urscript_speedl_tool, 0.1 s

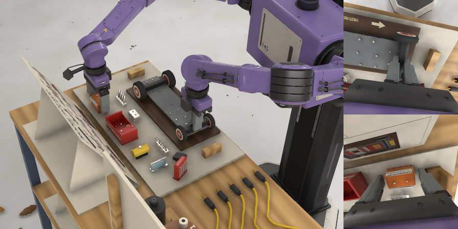R -234 1095 1294, 0 100 0, -52 0 85, 80. L 75 1067 1153, 0 100 0, 54 0 -84, 13. Base. Camera 1914, 0 67 75, 100 0 0

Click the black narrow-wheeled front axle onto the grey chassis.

speedl(in_tool([0.000, 0.000, 0.000, 0.00, 0.00, 0.00]), a=5) # right
rq_move(37) # right
speedl(in_tool([0.000, 0.000, 0.006, 0.00, 0.00, 0.00]), a=5) # left
rq_move(255) # left
set_base([0.000, 0.000, 0.00])
